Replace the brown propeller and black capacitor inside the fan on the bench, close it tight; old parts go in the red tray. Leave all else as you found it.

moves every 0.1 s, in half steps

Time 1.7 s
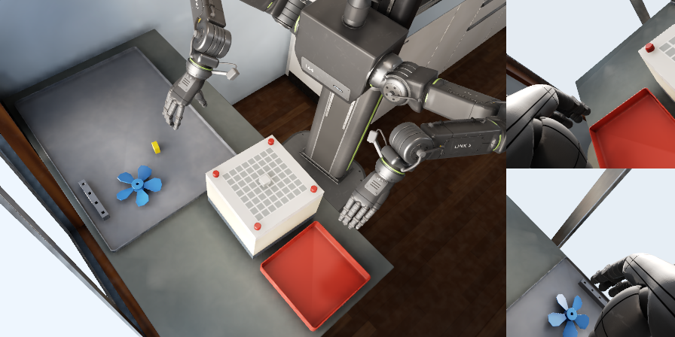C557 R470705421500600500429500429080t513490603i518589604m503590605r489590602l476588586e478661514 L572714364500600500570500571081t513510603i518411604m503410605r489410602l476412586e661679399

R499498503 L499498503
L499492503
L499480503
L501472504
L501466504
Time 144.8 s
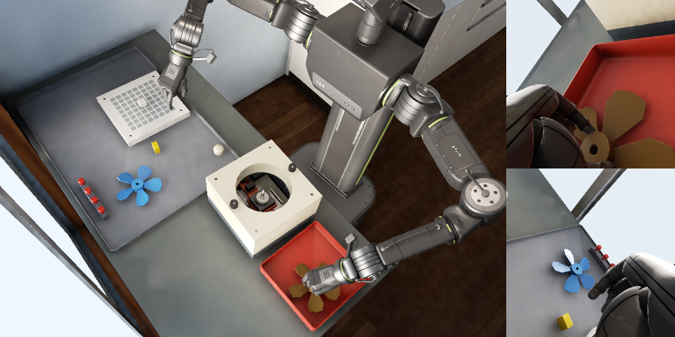C557 R456730454500600500447500415031t513509604i512569605m506537562r492534555l483533550e481694548 L555775335500600500599500517017t513481604i513441605m505463553r492465547l482465543e643703363

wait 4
Lt500493499i501507499
L502502501t500499500i500500501
Lt500501500i500499500
L502500501t500501500i500499500
L502494501t500502500i500498500
L502484501t500503500i500497500
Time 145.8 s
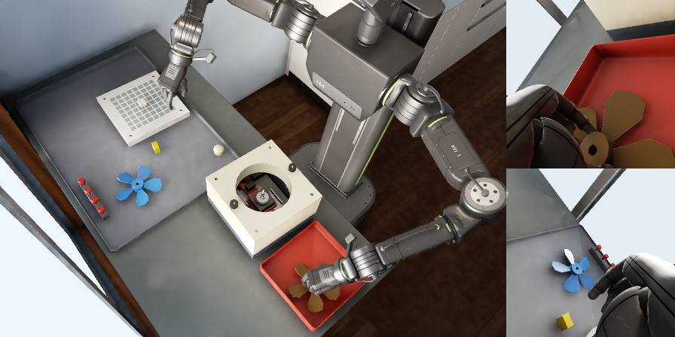C557 R456730454500600500447500415031t513509604i512569605m506537562r492534555l483533550e481694548 L555775335500600500599500517021t512484604i512438605m505463553r492465547l482465543e642702363

L502470501t500503500i500496500
L501454503m500501503r500501502l500501502
L497436508m500500505r500501505l500501503
L492420516t501501500m500500506l501502503
L477410543500494500500m500500505l501501504
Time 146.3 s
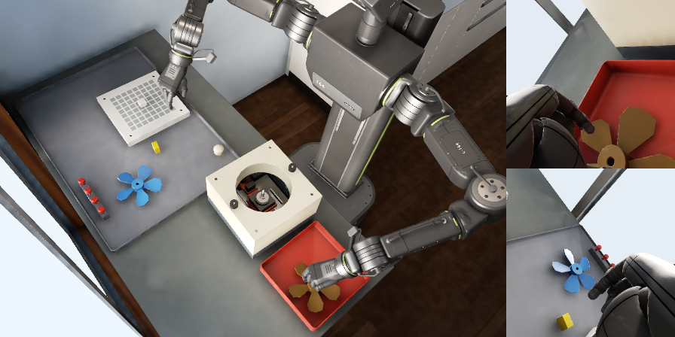C557 R456730454500600500447500415031t513509604i512569605m506537562r492534555l483533550e481694548 L554764336500600500599500517025t512487604i512435605m505463558r492466552l482467546e644700363

L461404568502486501500m500500504r500500502e498460503
L447402590503480502500m500500503l500500503e483452501
L441402600506478502500r500500502
L437408605506476502500
L434418610506476502500r500500502
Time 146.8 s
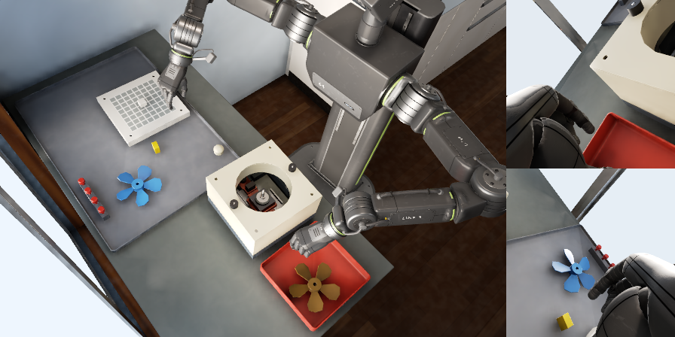C557 R456730454500600500447500415031t513509604i512569605m506537562r492534555l483533550e481695548 L544745354499600503595500530026t513487604i512435605m505463562r492466554l482467550e642692364

L431434618505474503500
L428452623507474504500e413442499
L425472628507472504500e396442502
L424486629508472503500e381446507
L423496631507470504500e367454514
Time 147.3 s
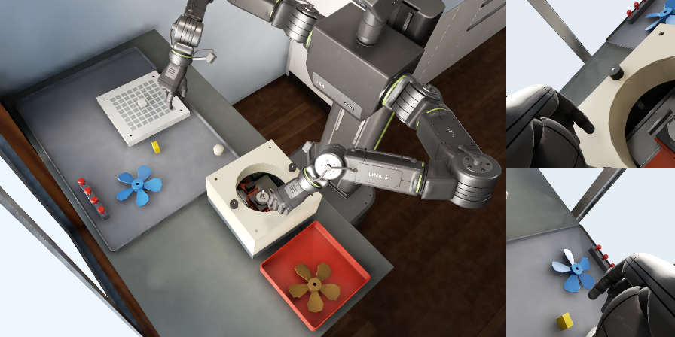C557 R456730454500600500447500415031t513509604i512569605m506537562r492534555l483533550e481694548 L529738378497600506588500547026t513487604i512435605m505463562r492466555l482467550e625681364

L425502628507472504500e364462522
L435510608507476504500
L453520584505482503500
L472518551
hold
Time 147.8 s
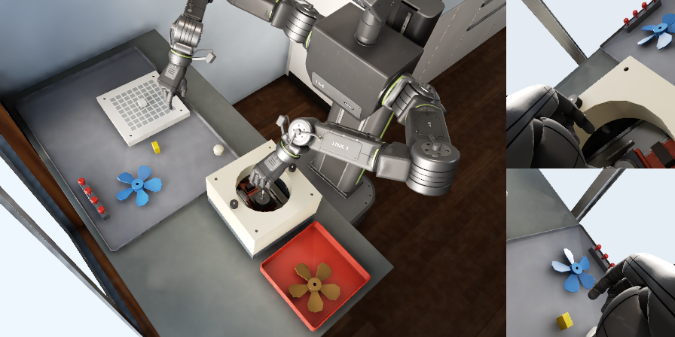C557 R456730455500600500447500415031t513509604i512569605m506537562r492534555l483533550e481694548 L518740396494600508581500558026t513487604i512435605m505463562r492466555l482467550e603676368

L497504508502498501500
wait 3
L503498499
hold
L506498499
L507498497
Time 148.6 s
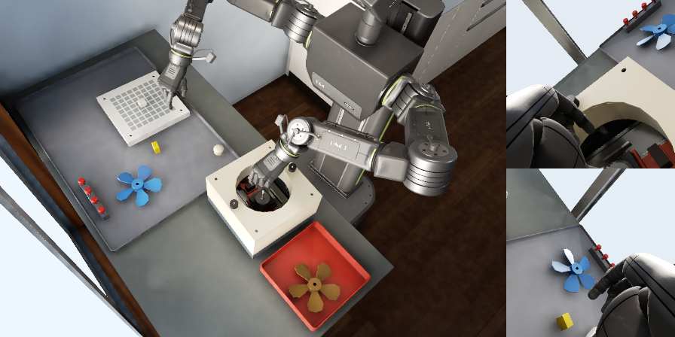C557 R456730454500600500447500415031t513509604i512569605m506537562r492534555l483533550e481694548 L517741397494599509581500559026t513487604i512435605m505463562r492466555l482467550e601676368

hold
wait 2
L502500501
hold
L495504511
L483510527
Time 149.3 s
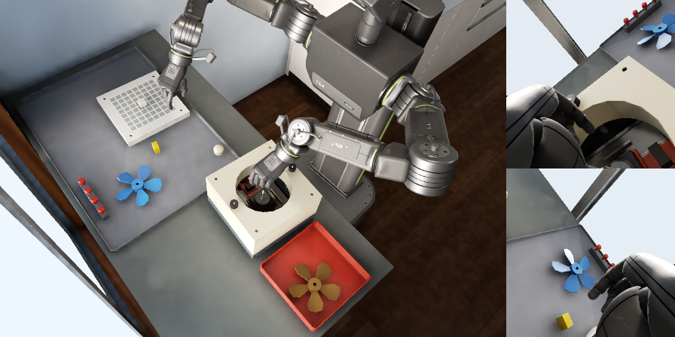C557 R456730454500600500447500415031t513509604i512569605m506537562r492534555l483533550e481694548 L518741397494599509581500559026t513487604i512435605m505463562r492466555l482467550e602676368

L472528544
L465556551500498500500e423522519
L469584544e424538515
L482600529e438552508
L494596513e457556501
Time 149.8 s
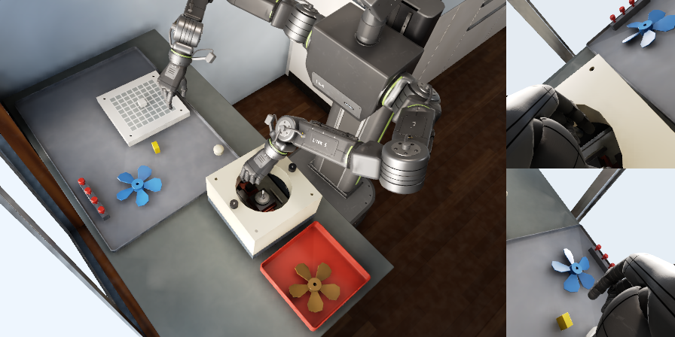C557 R456730455500600500447500415031t513509604i512569605m506537562r492534555l483533550e481694548 L511752405494599508580500560026t513487604i512435605m505463562r492466555l482467550e589681371

L502584504e473552497
L504558500
L503534502
hold
hold
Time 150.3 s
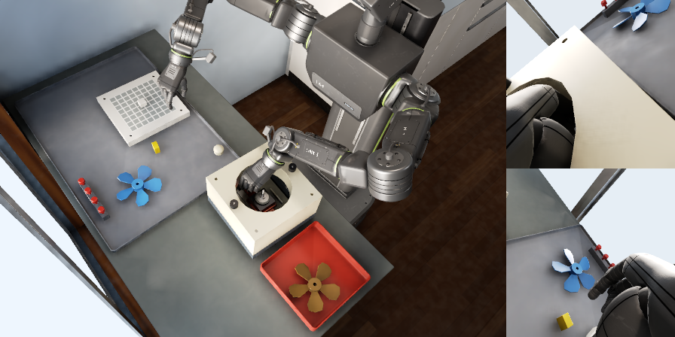C557 R456730454500600500447500415031t513509604i512569605m506537562r492534555l483533550e481695548 L511764406494599509580500560026t513487604i512435605m505463562r492466555l482467550e585688370

hold
R503498499
L503500499t500497500i500503500
L504510498t500492500i500508500
L506518499t500488500i500512500
L506518499t500498500i500502500
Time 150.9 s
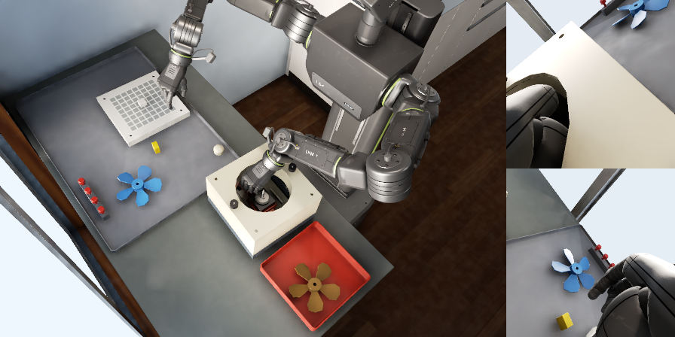C557 R456730454500600500447500415031t513509604i512569605m506537562r492534555l483533550e481695548 L512766405494599509580500560015t513479605i512442606m505463562r492466555l482467550e585689370

Lt500495499i501506499m500500499r500500499l500500499
Lt501490497i502512496m500500497r500500497l500500498
Lt501488497i502513496
Lt501487497i502514496m500500497r500500498l501500498
L503494499m500500497r500500498l501499498
L503472499r500500498
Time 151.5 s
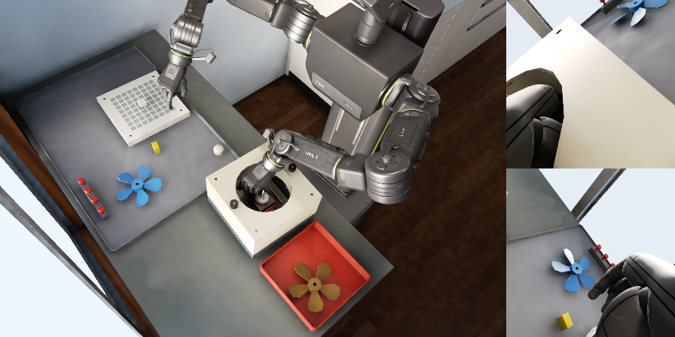C557 R456730454500600500447500415031t513509604i512569605m506537562r492534555l483533550e481695548 L512767405494599508580500560013t513478604i513443605m505463558r492466552l483467547e585690370

L503440499m500500497r500500498l500500498
L502404501e522438507
L506378499m500500498r500500498l500500498e536424507
L516366486e553420506
L533368471500502500500i501513497m500499498r499499498e576432497
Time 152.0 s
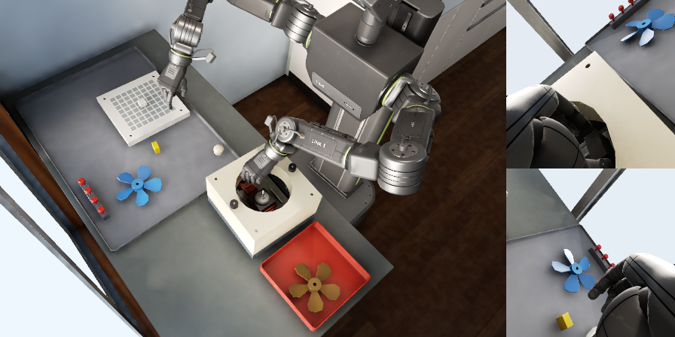C557 R456730454500600500447500415031t513509604i512569605m506537562r492534555l483533550e481694548 L512752405494599508580500560013t513479604i513443605m505463555r492466549l482466544e590679371

L558396447500510500500e607458481
L581426426500516500500e637486469
L598460411500520500500e654514464
L606480402500522500500r500499499l500499499e662534471
L609492401500522500500e662546481
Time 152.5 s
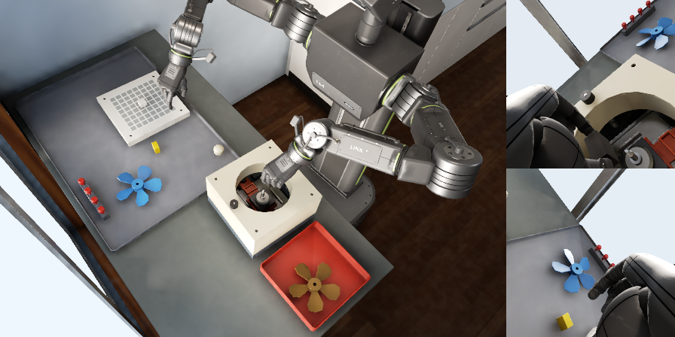C557 R456730454500600500447500415031t513509604i512569605m506537562r492534555l483533550e481694548 L527734391494599509586500552014t513478604i512443605m505462553r491465548l482466544e616676365

L609500401500520500500
L606514402500520500500
L604534405498520499500
L593562415498518499500
L580588428498514499500
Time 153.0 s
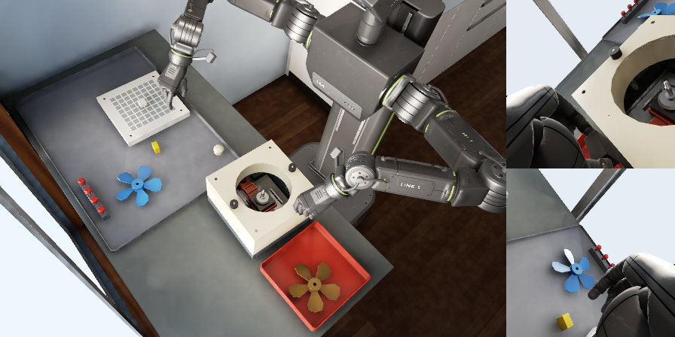C557 R456730454500600500447500415031t513509604i512569605m506537562r492534555l483533550e481694548 L547738371495599510592501539014t513478604i512443605m505462553r491464547l482465543e645690365

L564610441498510499500
L552622453498508499500
L541614462498506499500
L533596471500506500500
L522562484
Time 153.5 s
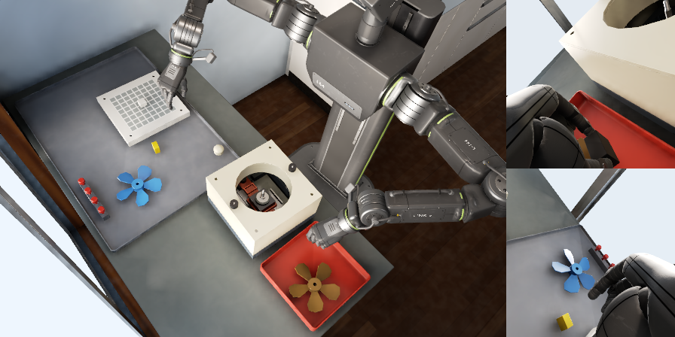C557 R456730454500600500447500415031t513509604i512569605m506537562r492534555l483533550e481694548 L557760361496599510594500534014t513478604i512443605m505462553r491464547l482465543e654701367

hold
L506510499
hold
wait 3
L501498503
L500498504
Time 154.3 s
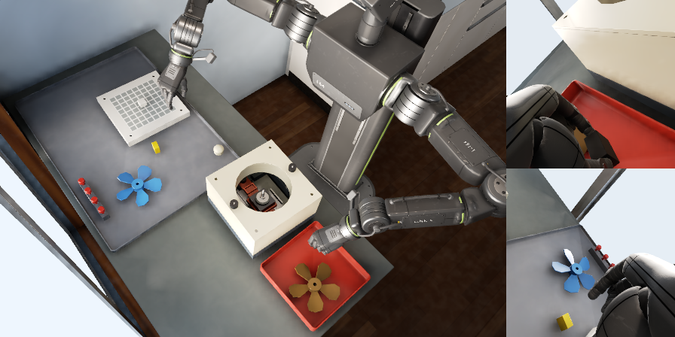C557 R456730454500600500447500415031t513509604i512569605m506537562r492534555l483533550e481694548 L559764360496599510594500533014t513478604i512443605m505462553r491464547l482465543e655702368

hold
hold
hold
hold
L502518501
L501534503t500488496
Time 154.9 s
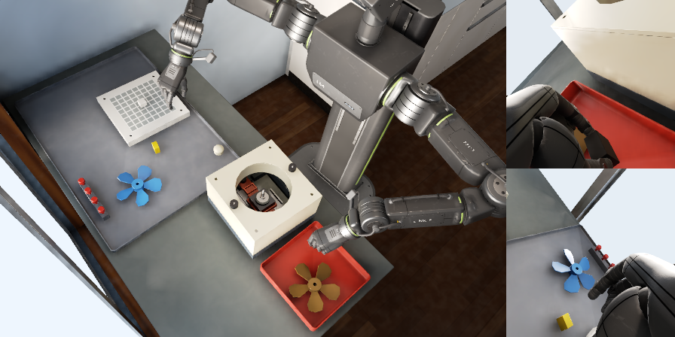C557 R456730454500600500447500415031t513509604i512569605m506537562r492534555l483533550e481694548 L558766361496599510594500533014t513478604i512443605m505462553r491464547l482465543e655702367

L501544503
L501542503
L502538501
L502534501
L502524501e493512496
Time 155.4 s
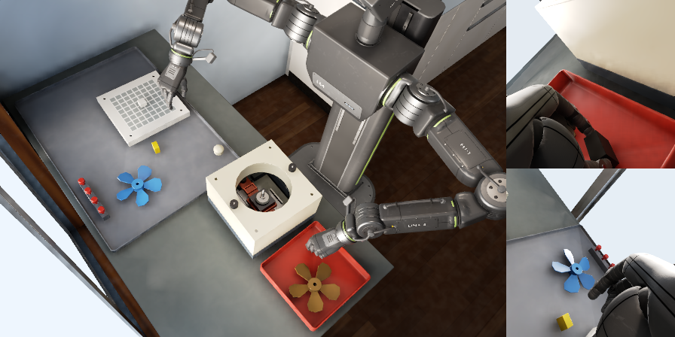C557 R456730454500600500447500415031t513509604i512569605m506537562r492534555l483533550e481694548 L558774361496599510594500533014t512479604i512443605m505462553r491464547l482465543e652703366

hold
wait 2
L502502501
hold
Rt500505500i500495500 Lt500494499i501506499
R502498501 L502500501t500499500i500500501
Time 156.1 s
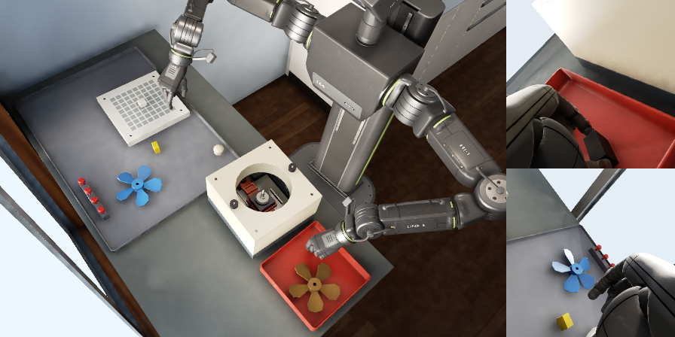C557 R456730454500600500447500415031t513509604i512569605m506537562r492534555l483533550e481695548 L558774361496599510594501533014t512479604i512443605m505462553r491464547l482465543e652705366

R502496501t500505500 Lt500501500i500499500
Rt500504500i501496500 Lt500502500i500499500
R492510497500504500500t500501500i500499500 L502494501t500502500i500498499
R479534491500512500500t500503500i500496500 L502486501t500503500i500497500
R460566481500522500500t499500500i500501500 L502474501t500507501i500492500m500501503r500500501l500500502
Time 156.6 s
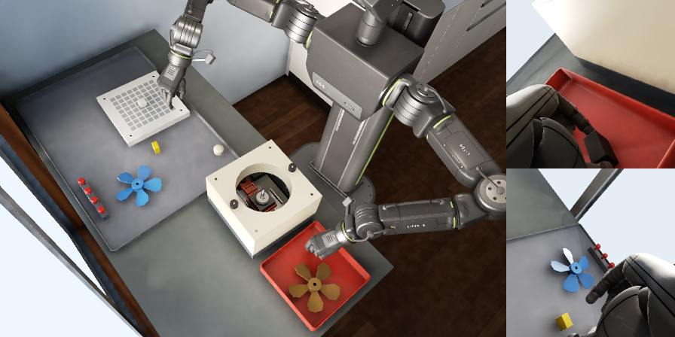C557 R455731454500600500445500417022t513515604i512563605m506537562r492534555l483533550e481695547 L558774361496599510594500533018t512482604i512440605m505462553r491464547l482465543e652704366

R442592475500530500500t499500500i500501500 L502462501t500506501m500500505r500502505l500501503
R430610469500536500500t500499500e475512443 L500450500m500500505l500502505
R423618467500538500500e472514432 L501436498t501501500m500500505r500501503
R426618467501538503500e474514426 L502422489498498499500m500501504r500500502l500500502
R433616471501536503500 L506404473495492497500m500501503r500500502l501500501
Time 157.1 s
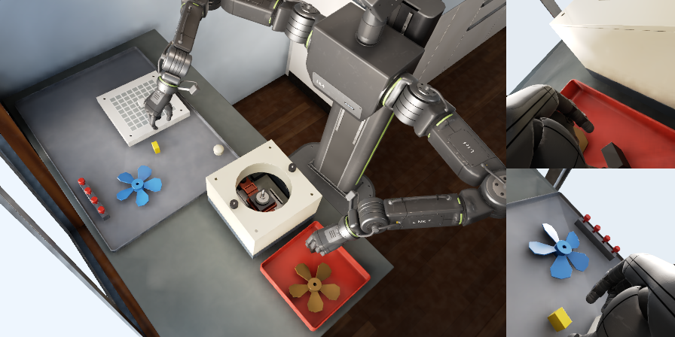C557 R442752448501600501428502431022t512515604i513563605m506537562r492534555l483533550e476697537 L558764360496599510594500533027t513487605i512433605m505463560r492466552l482467548e655702368

R448608478501530503500 L510392454493488496500t500501500m500500502l501500501
R468594487 L512386441492486495500r500500502l500500501
R484572495 L513386435491486496500l500500501
L515386433491486496500
L514394438491486496500
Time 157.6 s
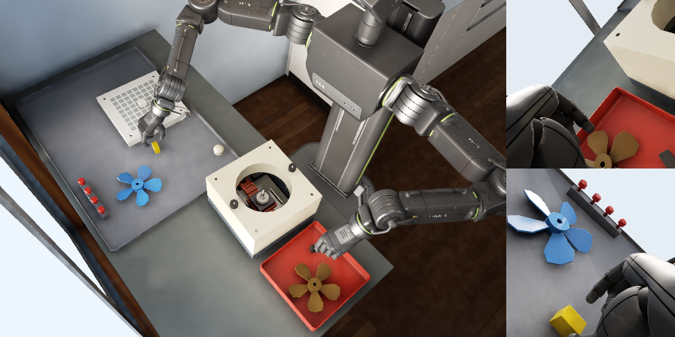C557 R435769445501600501419501441022t512515604i513563605m506537562r492534555l483533550e473702528 L560743349498600504591500541028t513488605i512433605m505463562r492466555l482467550e657700369

R502504501 L510410447492488497500
L508434462495490497500
R502500501 L505462477497494498500
hold
hold
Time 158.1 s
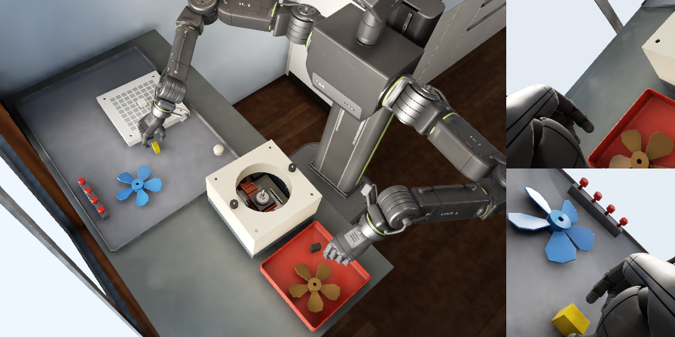C557 R435770445500600501419501441022t512515604i513563605m506537562r492534555l483533550e473703528 L562730341500600501588500547028t513488605i512433605m505463562r492466555l482467550e655697368

hold
L501498503
hold
hold
R499498502
hold
R499498502
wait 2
R502502501499510502500
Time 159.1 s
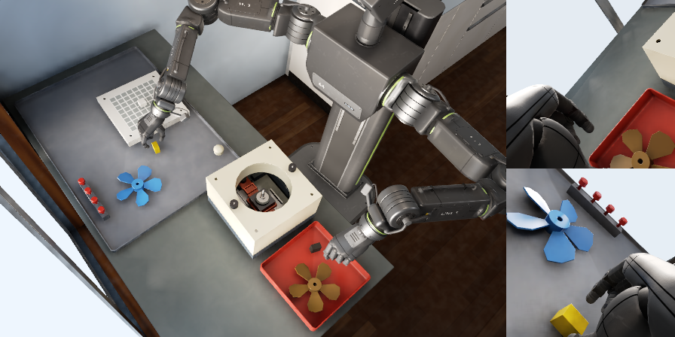C557 R435770445500600501419501441022t512515604i513563605m506537562r492534555l483533550e473703528 L562730341500600500588500547028t513488605i512433605m505463562r492466555l482467550e655697368

R502504501499518502500
R502508501499524502500
R502508501500524500500
R502506501500518500500
hold
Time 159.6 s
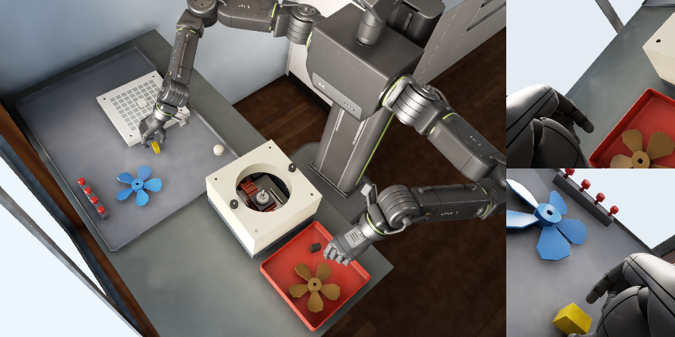C557 R435772445500600501412500453022t512515604i513563605m506537562r492534555l483533550e473703526 L562730341500600500588500547028t513488605i512433605m505463562r492466555l482467550e655697368

hold
hold
hold
R501510503500502500500t500503500i500497500
R502518504t500505500i500495500
R503520502i500495500
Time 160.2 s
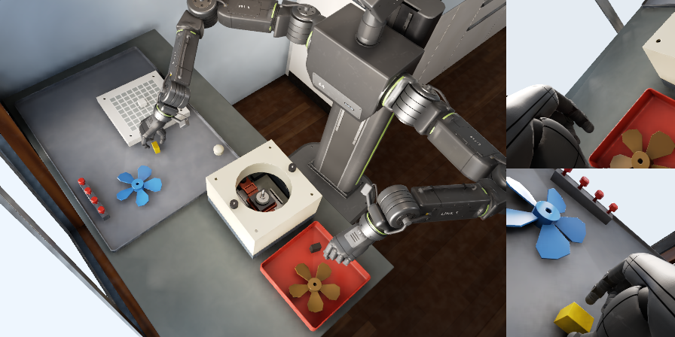C557 R435773445500600501411500455019t513517604i513561605m506537562r492534555l483533550e473704525 L562730341500600500588500547028t513488605i512433605m505463562r492466555l482467550e655697368

R503512502t500504500i500495500
Rt500504500i500495500
Rt500504500i500495500
Rt500504500i500495500
Rt500504500i500495500
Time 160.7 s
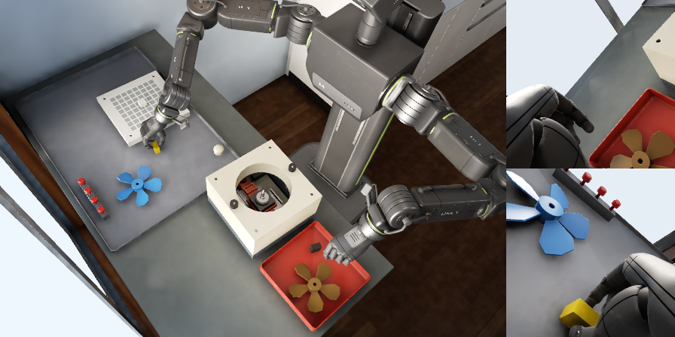C557 R435774445500600501411500455009t513523604i513554605m506537562r492534555l483533550e473705525 L562730341500600500588500547028t513488605i512433605m505463562r492466555l482467550e655697368

Rt500504500i501495500
Rt500504500i501496500
Rt500503499i500496499
R502494501t501508497i501491496m500500498r500500498l500500498
R506472499t501513496i502486495m500500497
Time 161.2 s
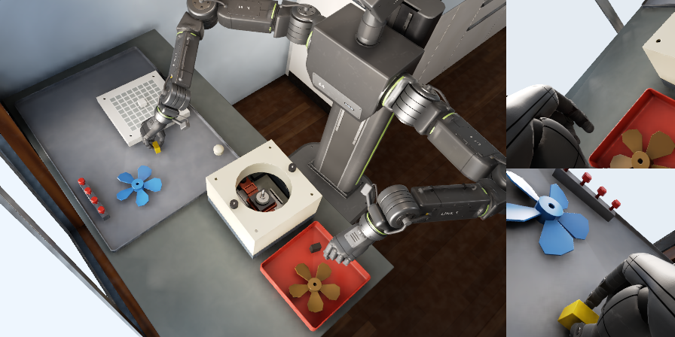C557 R435774445500600501411500455005t513525604i513550605m506537561r492534555l482533550e473705525 L562730341500600500588500547028t513488605i512433605m505463562r492466555l482467550e655697368

R514446497500498500500t501513496i502488495r500500497l500500498e502476508
R529436495500486500500t501514496i502488496m500500497l500500498e503472514
R547440490500472500500r500500498e505472522
R565448485500460500500m500500497r500500498l501500498e506476520
R578452479498454499500 Le496496500
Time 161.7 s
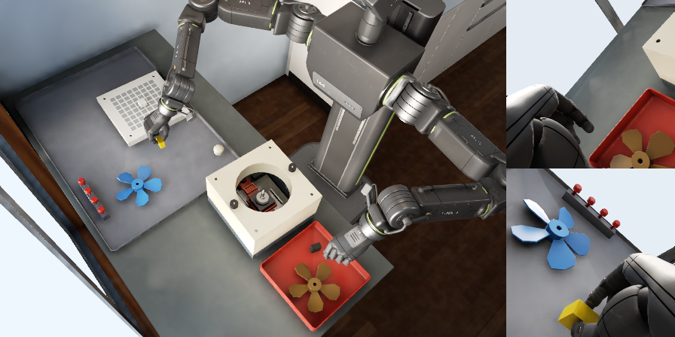C557 R441764443500600501417500445004t513526604i513550605m506537557r492534551l482533547e473700528 L562730341500600500588500547028t513488605i512433605m505463562r492466555l482467550e655696368

R588454478499450497500i502487495m500500498r500500498l500500498
R592452476499448497500m500500498r500500498l500500498
R593454477500448500500
R593452477500448500500m500500498r499501498l500501499
R593454477500448500500
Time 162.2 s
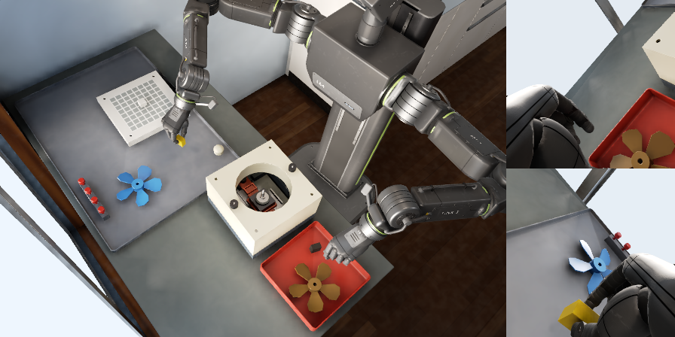C557 R458755438500600501440500420004t513526604i513550605m506537554r492534549l482533544e474697531 L562730341500600501588500547028t513488605i512433605m505463562r492466555l482467550e655695368

R592452476499448497500
R592454476499448497500
R592454476499448497500t502513496r500501499l500501499
R593454477500448500500
R593454477500448500500e499476476
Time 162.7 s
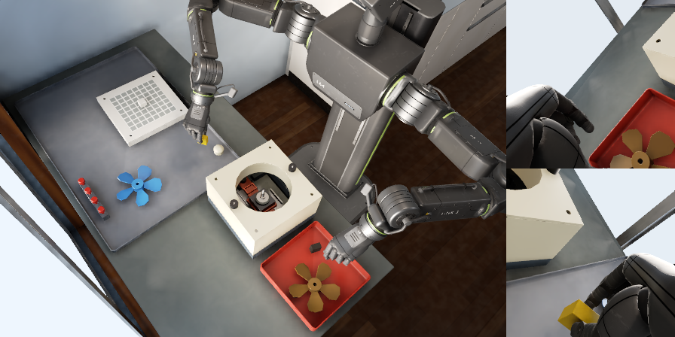C557 R474747434500600501468500405004t513526604i513550605m506537553r492535547l482535543e475693530 L562730341500600501588500547028t513488605i512433605m505463562r492466555l482467550e655695368

R593452477500448500500e500474471
R591454478499448497500e500474467
R585458479499448497500
R580464480499450497500
R585468479498450499500
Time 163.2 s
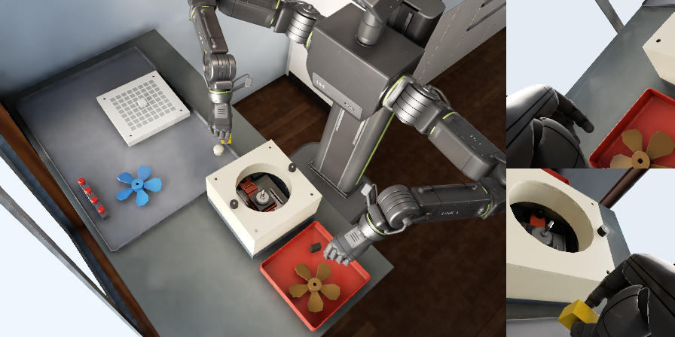C557 R494738428500600501507501400005t513526604i513550605m506537553r492535547l482535543e474689524 L562730341500600501588500547028t513488605i512433605m505463562r492466555l482467550e655696368

R593474477500450500500
R599480476500448500500
R599488476501448498500
R590496479499450497500e501498436
R578504482499452497500e500504441
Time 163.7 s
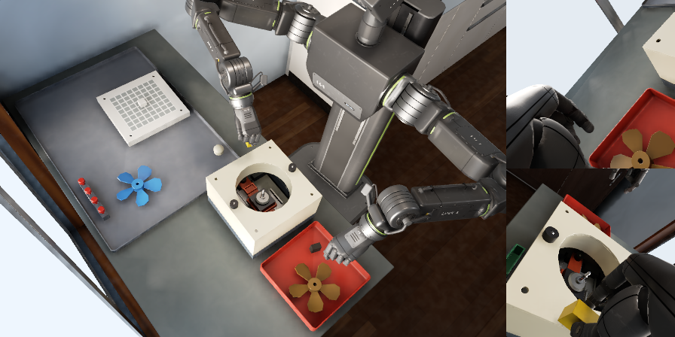C557 R512734423500600501540501409005t513526604i513550605m506537553r492535547l482535543e474687513 L562730341500600501588500547028t513488605i512433605m505463562r492466555l482467550e655696368

R558518487498466499500e500506455
R541532491498480499500
R524540496
R512540500
R503528502
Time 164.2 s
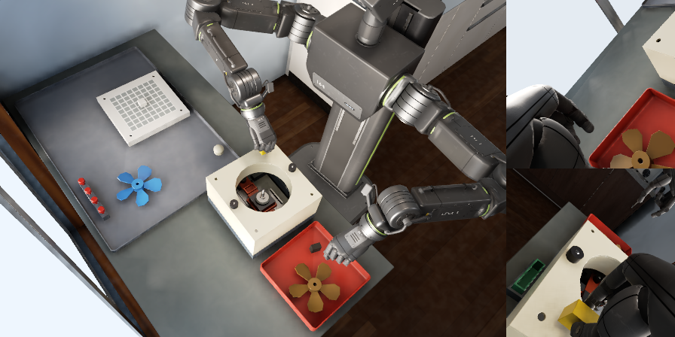C557 R520740421500600500554500416005t513526604i513550605m506537553r492535547l482535543e474689506 L562730341500600501588500547028t513488605i512433605m505463562r492466555l482467550e655695368

hold
R501504503500500500500
R501500503
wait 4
R500500504
hold
hold
hold
Rt501510497i502491497r500501500 Lt500503500i500498500
Rt500503499i500497499 Li500497500
R501498503t500499500i500501500r500499500 L501496503
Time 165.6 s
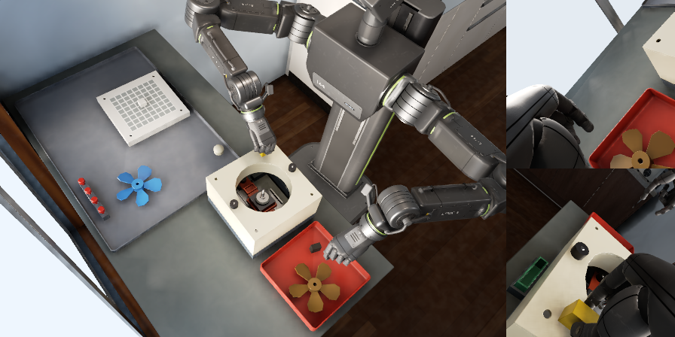C557 R520742421500600500554500416006t513525604i513550605m506537553r492536547l482535543e474690506 L562730341500600501588500547031t513490605i512431606m505463562r492466555l482467550e655695368

Rt500499500r500499500 L498496506
R501490503t500498500i500502500 L485498526
R501482503t500498500i500502500 L469500552500498500500
R499470502t500495500i499507500m500500501r500500501l500500501 L449500583502498501500
R497464505t500493500i499509500m500499504 L435500608503496502500
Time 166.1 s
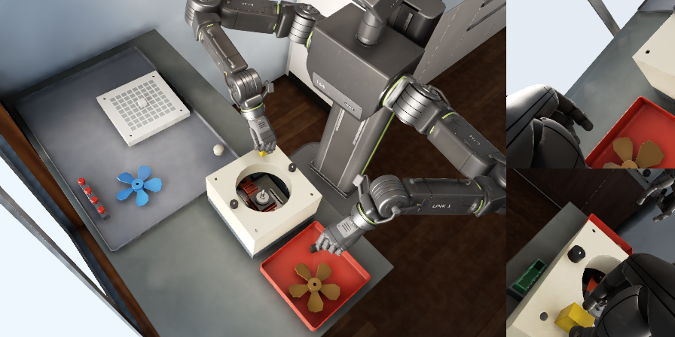C557 R520739421500600500554500416011t513522604i513554605m506537553r492535547l482535543e474689506 L558730347500600501588500548032t512491605i512430605m505463562r492466555l482467550e653694367

R480468516500508500500t500495500i500507500r500499505l500498504 L426498622505496503500
R458478528500520500500m499500505r500499504l501497504 L423500627505496503500e422458481
R433486545500532500500m499500505l501499504 L422500628505496503500e411452483
R414490556500542500500m500500504r500500502l501500503 L421498630505496503500e399448487
R403492566500546500500l500500502 L423498631505496503500e389452491
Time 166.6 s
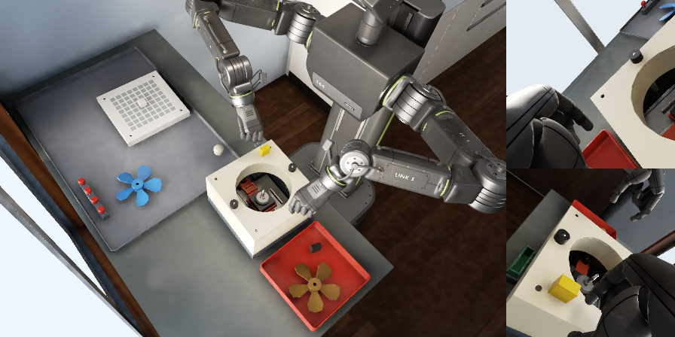C557 R510735428500600500539500408019t513517604i513561605m505536561r492534553l482533549e474688516 L541730374498600504586500550032t513491605i512430605m505463562r492466555l482467550e638686364

R397490567500550500500m500500501r500500502 L424498629505496503500e382452498
R396490569500550500500m500500501r500500502l500500501 L429500633505496503500e375454505
R397490567502550501500 L433500633505496503500e372456515
R397490567502550501500 L443500637505496503500e373458523
R397490567502550501500r500500501 L449500638504496505500e372458536
